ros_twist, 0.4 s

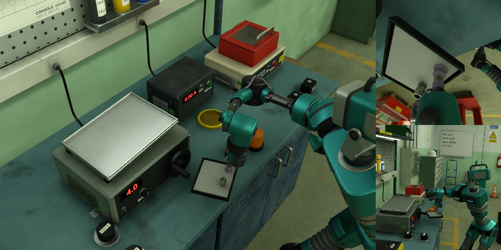R 384 -149 86, 22 7 -97, -88 -42 -23, 0. Camera 575 648 1034, -6 -73 -68, -100 8 0

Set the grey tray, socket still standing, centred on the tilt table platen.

twist: {linear: {x: 0.052, y: 0.009, z: 0.193}, angular: {x: 0.02, y: -0.02, z: -0.16}}
gripper: {position: 0.000}
